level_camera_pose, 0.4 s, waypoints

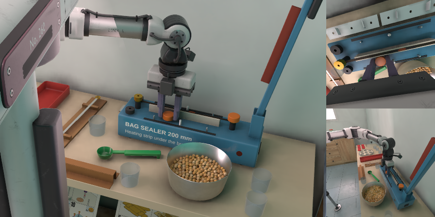R 56 620 992, 0 100 0, 95 0 -31, 29. Base. Camera 710, 3 52 85, 100 -7 0
R514655498500600500595500469029 B500500500

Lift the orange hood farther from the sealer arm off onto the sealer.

R514656498500600500595500469039
